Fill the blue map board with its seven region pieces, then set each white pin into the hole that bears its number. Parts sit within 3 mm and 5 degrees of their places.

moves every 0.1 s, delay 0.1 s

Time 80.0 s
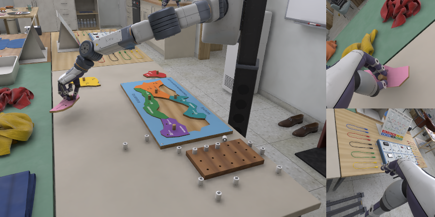C527 R516554724500600500406500533096t515488623i521606624m504606625r487607622l472604602e613533745 L407619509500600500598500518006t515464624i524443625m506443625r491459558l479460552e504540488

L537501519501524500500r499499499l500499499
L537500519500524500500t501488496i498508497m500505498
L538500519500525499500r500499499
L537501519501525499500
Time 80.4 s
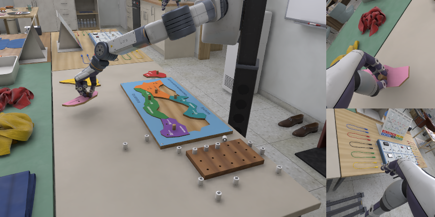C527 R516554724500600500406500533096t515488623i521606624m504606625r487607622l472604602e613533745 L422619517499600499598501482005t515463624i524443625m506443625r490458557l478458551e516538480

L536501519501524500500
L536501519501524500500
L537501519500524499500
L537501519500524499500e515499495
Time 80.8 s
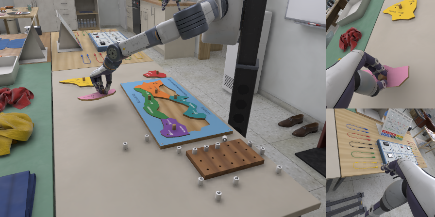C527 R516554724500600500406500533096t515488623i521606624m504606625r487607622l472604602e613533745 L438619524499600500586501448005t515463624i523443625m506444625r490458556l478458551e525536476

Re499501500 L538501519501525499500e516501495
L537500519501525499500
L536500519501524500500
L537501519500524499500
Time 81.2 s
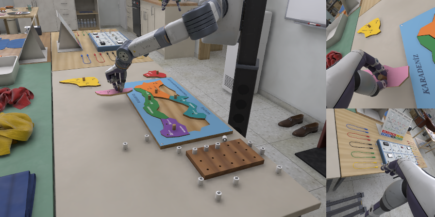C527 R516554724500600500405500533096t515488623i521606624m504606625r487607622l472604602e613533745 L454619532500600500562500421005t515463624i523443625m506444625r490458556l478458551e531536474

L537500519500524499500
L536500519500524500500
L537501519501524500500
L537501519501524499500
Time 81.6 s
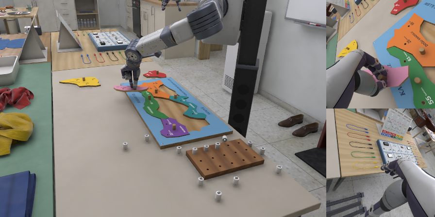C527 R516554724500600500406500533096t515488623i521606624m504606625r487607622l472604602e613533745 L470619540499600500530500405005t515463624i523443625m506444625r490458556l478458551e535535473

L536500519500524499500t501490497i499507498m500504499
L536500519500524499500t501488496i499508497m500505498
L536500519500524499500
L536500519500524500500
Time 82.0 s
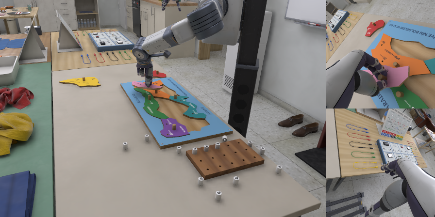C527 R516554724500600500406500533096t515488623i521606624m504606625r487607622l472604602e613533745 L487619548500600500494500400005t514463624i524443625m506444625r490458556l478458551e535535474

L536500518500524500500t501490497i498507498m500504498
L537499518500524499500t501488496
L532504517500520499500t501490497
L524512513500515500500t501491497m500503498
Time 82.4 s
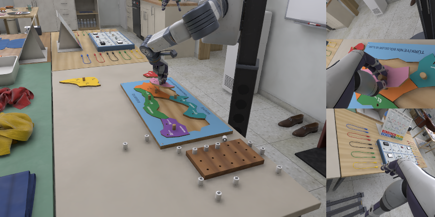C527 R516554724500600500406500533096t515488623i521606624m504606625r487607622l472604602e613533745 L503619556500600500459500409005t514463624i524443625m506444625r490458556l478458551e531536475

L514519508500510500500t501492498i499506498
L506522503m501502499
L501517500m500503499
L500508499t501490497
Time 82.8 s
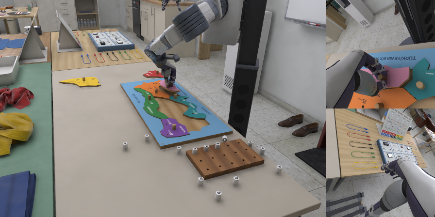C527 R516554724500600500406500533096t515488623i521606624m504606625r487607622l472604602e613533745 L510626560500600500445500417006t514464624i524443625m506443625r490458556l478458551e523538477

Lt501491498
L500500500t501493498m500503499
hold
L500500500502498499500t501494498i498505498
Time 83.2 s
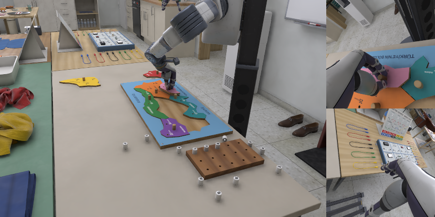C527 R516554724500600500406500533096t515488623i521606624m504606625r487607622l472604602e613533745 L510628559500600500445500416005t514463624i524443625m506443625r490458556l478458551e522538477

L500501500504495499500m500502499
L500501500504494500500t501495498i499504498r500500501l500500501
Lt502494498
Lt502493498i499505498
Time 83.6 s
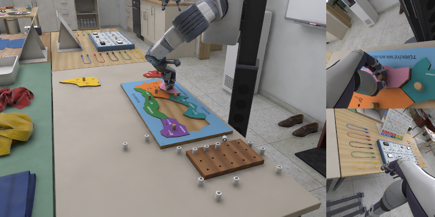C527 R516554724500600500406500533096t515488623i521606624m504606625r487607622l472604602e613533745 L510629560501600504450504414006t514464624i523443625m506443625r490458556l478458551e524538477

Lt502492498m500503499
Li498506498r500499499l501500499
L500502499t501491497
L501505499500501502500l500500499
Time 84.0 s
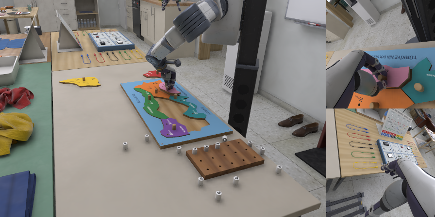C527 R516554724500600500406500533096t515488623i521606624m504606625r487607622l472604602e613533745 L510629560500600504451504413006t514464624i524443625m506443625r490457557l478458552e524538477

L501507500501501503500i499506498
L501508500m500503498
L500507500i499507498
L500503500
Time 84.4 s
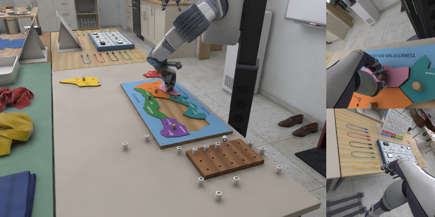C527 R516554724500600500406500533096t515488623i521606624m504606625r487607622l472604602e613533745 L510631559498600505450503414006t514464624i524443625m506443625r490457556l478458551e524538477

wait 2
Lt501496499i499503499m500502499
L500499500t501500500i500499500m500500501
Lt500502500i500498500m500498500
L499498500t500504500i500496500m500496500
L500494500t500507500i500492500m500492499r500501502l500501501
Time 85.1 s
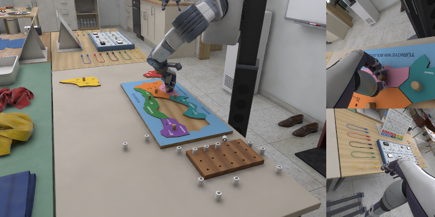C527 R516554724500600500406500533096t515488623i521606624m504606625r487607622l472604602e613533745 L510632559498600505450503414008t514465624i524442626m506442626r490457556l478458551e524538477

L500490500t501507500m500493500r500500504l501503503
L500493500t501504500r500501505l500501504
Li500499500r500501503l501501503
L500500500r500503504l501500506
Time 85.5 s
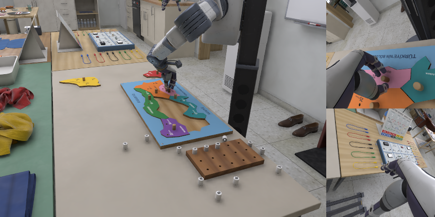C527 R516554724500600500406500533096t515488623i521606624m504606625r487607622l472604602e613533745 L510629559498600505450503414023t515472624i524434626m506435625r490457560l478461553e525537476

Lr500502504
L500498500m500501500
L498487501500499500500r500500502
L491477503500496500500r500500502
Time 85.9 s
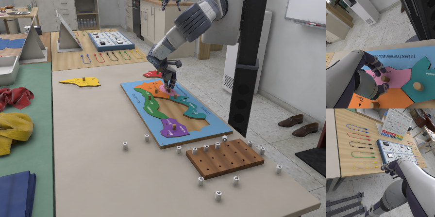C527 R516554724500600500406500533096t515488623i521606624m504606625r487607622l472604602e613533745 L510629559498600505450503414023t515472624i524434626m506434625r490460564l479461559e526537476

L473481510499489499500
L453491516499482499500
L442498520500478499500
L440500521500477499500
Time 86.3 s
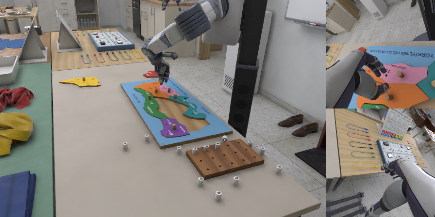C527 R517554724500600500406500533096t515488623i521606624m504606625r487607622l472604602e613533745 L499621563498600504463503407022t515472624i524434626m506435625r490460566l479461559e523538477

L442500520500477500500
L443500520500477500500
L441500520500477500500e468505519
L441501520499477500500e467503522
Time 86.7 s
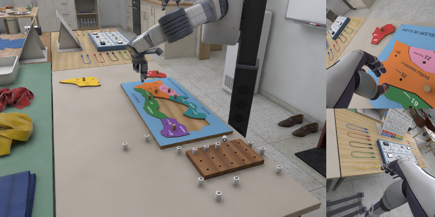C527 R516554724500600500406500533096t515488623i521606624m504606625r487607622l472604602e613533745 L474621573498600503497503400022t515472624i524434626m506435625r490460566l479461559e510541484

L441501520499477500500e467500524
L441500520500477500500
L441500520500477501500
L442500519499477500500
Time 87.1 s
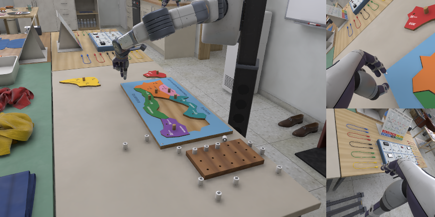C527 R516555724500600500406500533096t515488623i521606624m504606625r487607622l472604602e613533745 L448621582499600502531502405022t515472624i524434626m506435625r490460566l479461559e496542494

L440500520499477500500
L440501520499477500500e471502538
L441501520499477500500e472502542
L441500519499477501500e474503545
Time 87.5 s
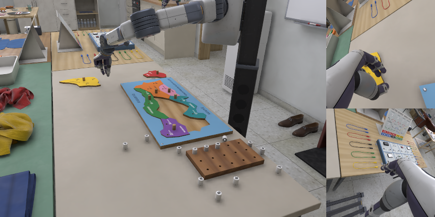C527 R516554724500600500406500533096t515488623i521606624m504606625r487607622l472604602e613533745 L423621591500600501561501421022t515472624i524434626m506435625r490460566l479461559e483544510

L441501519499476501500e476505550
L444502518499478501500e479508552
L458505514499484500500e487508543
L474508509499489500500
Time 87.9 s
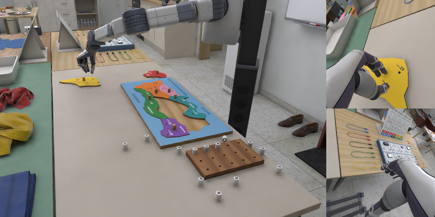C527 R516554724500600500406500533096t515488623i521606624m504606625r487607622l472604602e613533745 L399621600501600501584500445022t515472624i524434626m506435625r490460566l479461559e473546531

L487507503499494501500
hold
hold
hold
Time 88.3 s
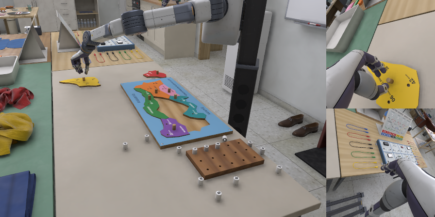C527 R516554724500600500406500533096t515488623i521606624m504606625r487607622l472604602e613533745 L392624603501600500589499454022t515472624i524434626m506435625r490460566l479461559e471548539

hold
hold
L500511500
L500522500501500501500t500496500i500506500m500505500
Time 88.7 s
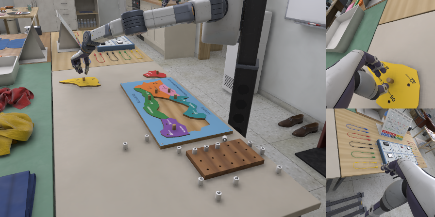C527 R516554724500600500406500533096t515488623i521606624m504606625r487607622l472604602e613533745 L392624602500600500589500454022t515472624i524434626m506435625r490460566l479461559e471548539

L500526500
L499521500i500506500
L500512501t500497500i500506500m500505500
Lt500497500
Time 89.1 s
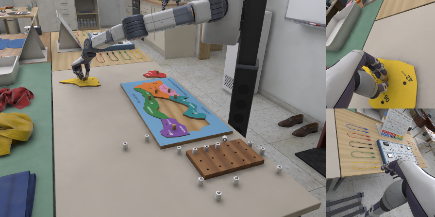C527 R516554724500600500406500533096t515488623i521606624m504606625r487607622l472604602e613533745 L391633602500600501589501454014t515468624i524440626m506440625r490460566l479461559e472554542

Lt500497500
Lt500496500
Lt500499499i499503499
Lt500494498i499505498m500504498r500500498l500500499
L500498499t501489496i498508497m500506497r500500497l500500497
L500486499t501487496m500506497
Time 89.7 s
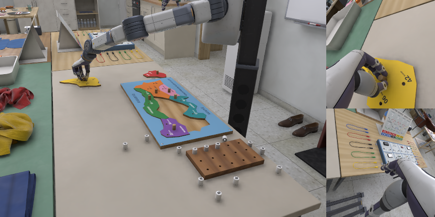C527 R516554724500600500406500533096t515488623i521606624m504606625r487607622l472604602e613533745 L391634603499600501589501454008t515466624i524444626m506443625r490460566l479461559e472554542

L501472499500501500500r500500497
L509464494500503500500r500500497l501499498e501477477
L520465488500505500500l501499498e505473466
L535478477500508500500r500500497l501499498
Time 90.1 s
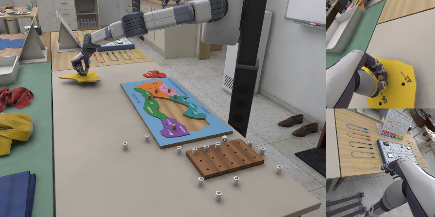C527 R516555724500600500406500533096t515488623i521606624m504606625r487607622l472604602e613533745 L393625601499600500588501453005t515465624i524445625m506444625r490460562l479460556e472549537

L547492469500511499500r500500497l500500498
L553500464500512499500
L553500465500512499500r500499497l500500498e531493448
L554500465500512499500e534493452
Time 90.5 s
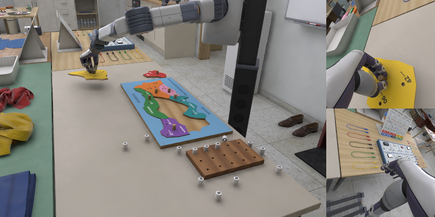C527 R516554724500600500406500533096t515488623i521606624m504606625r487607622l472604602e613533745 L410619589499600500580501441005t515465624i524445625m506444625r491460559l479460554e480543514

L554500466501513499500e537492455
L554501465501513499500m500506497r499499499l500499499
L554500465500513499500
L554500465500513499500
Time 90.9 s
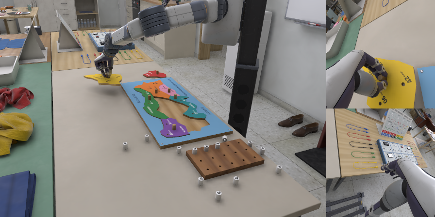C527 R516555724500600500406500533096t515488623i521606624m504606625r487607622l472604602e613534745 L433619574499600501568501427005t515465624i524445625m506444625r491459557l479459552e495540494

L554501465500513499500r500498499
L554500466500513499500
L554500465500513499500
L554500465501512499500
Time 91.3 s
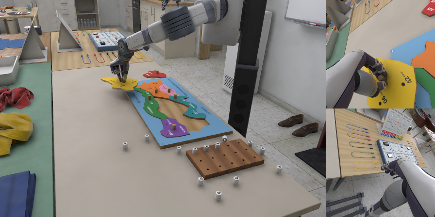C527 R516554724500600500406500533096t515488623i521606624m504606625r487607622l472604602e613533745 L456619559500600501554501416005t515465624i524445625m506444625r490457556l478458551e516538480

L554501465501512499500
L554500465500513499500
L553500465500513499500e559495493
L553500465500513499500e561497497
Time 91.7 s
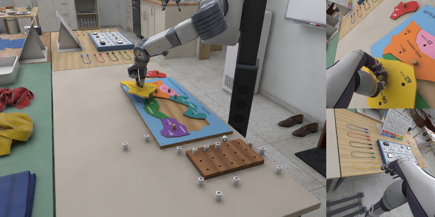C527 R516554724500600500406500533096t515488623i521606624m504606625r487607622l472604602e613533745 L478619543500600501537501407005t515465624i524445625m506444625r490457556l478458551e541535472

L554500465500513500500e562496502
L552500466500512500500e556495507
L550502467500512499500e550497510
L537508476500509499500e531499508
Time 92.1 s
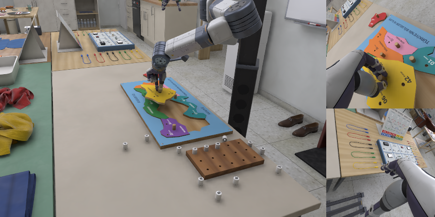C527 R516554724500600500406500533096t515488623i521606624m504606625r487607622l472604602e613533745 L501619528500600501520501402005t515465624i524445625m506444625r490457556l478458551e567533472

L523515485500506499500
L511521491
L503522496
L500513499
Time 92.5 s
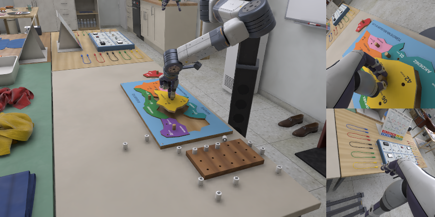C527 R516554724500600500406500533096t515488623i521606624m504606625r487607622l472604602e613533745 L512624520501600501510501401005t515465624i524445625m506444625r490457556l478458551e576533474

L501504500
hold
hold
L500504500500498502500t503488496i499505498l500500499
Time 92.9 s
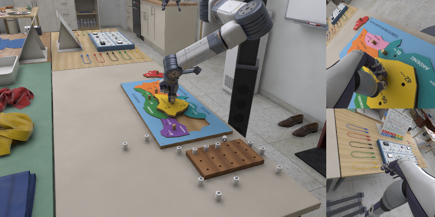C527 R516554724500600500406500533096t515488623i521606624m504606625r487607622l472604602e613533745 L512628520501600501510501401005t515465624i524445625m506444625r490457556l478458551e574534474

L500508500501497503500
L500509500
L500508500500499501500
hold
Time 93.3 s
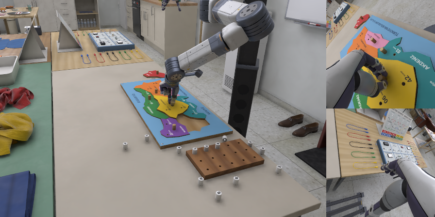C527 R516554724500600500406500533096t515488623i521606624m504606625r487607622l472604602e613533745 L512631520498600502513502401005t516465624i524445625m506444625r490457556l478458551e575536474

hold
hold
L500500500500502500500
L500500500500503500500
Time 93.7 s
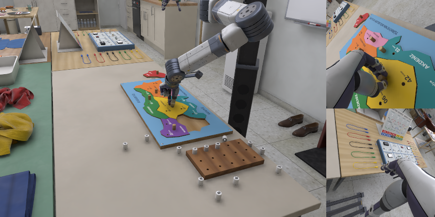C527 R516554724500600500406500533096t515488623i521606624m504606625r487607622l472604602e613533745 L512632520498600502513502401005t516465624i524445625m506444625r490457556l478458551e574536474

L500500500500502500500
hold
hold
L499501499500502500500
L499501499500503500500
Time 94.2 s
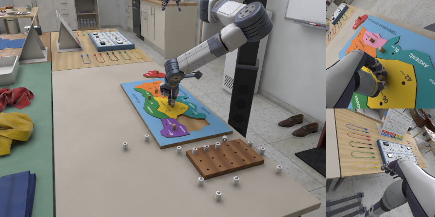C527 R516554724500600500406500533096t515488623i521606624m504606625r487607622l472604602e613533745 L512632520498600502510502401005t516465624i524445625m506444625r490457556l478458551e574536474

L499501499500502500500t500489496
hold
hold
L500500500t500492498i499505499m499504499
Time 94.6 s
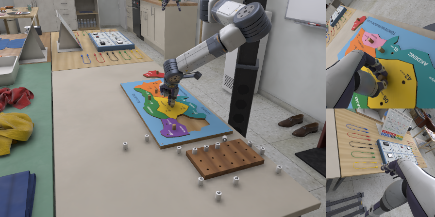C527 R516554724500600500406500533096t515488623i521606624m504606625r487607622l472604602e613533745 L512632520498600502507502400005t516464623i524444625m506444625r490457556l478458551e573536474

Lt500497499i500502499m500502499
L500499500t500501500i500499500m500499500
L500498500t500503500i500496500m501497500
L500494500t500505500i500495500m500495500
L500491500t500508500i500490500m500491500r500502504l500501503
L501493500t499505500i499493500m500493500r500501504
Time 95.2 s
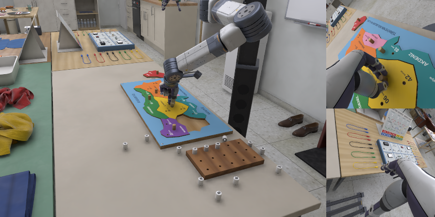C527 R516554724500600500406500533096t515488623i521606624m504606625r487607622l472604602e613533745 L512631520498600502507502400012t516468624i525441625m507441625r490457556l478458551e573536474

Lr500502507l501502506
Lt499500501r500500504l501501503
L499500500r500500504l500500502
Lr500500502l500500502
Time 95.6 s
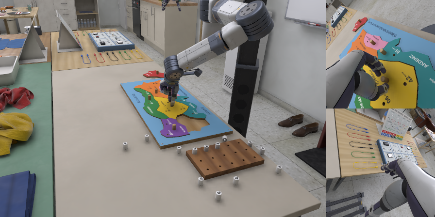C527 R516554724500600500406500533096t515488623i521606624m504606625r487607622l472604602e613533745 L512629520498600502507502400024t515473624i524434625m507434625r490459562l479461556e574535474

Lr500500502
Lr500500502
Ri501500500r500492501l500499501 Lr500501502l500500502
Ri502500500m501500500r500462496l502480507
Rm502500500r502437471l505448499
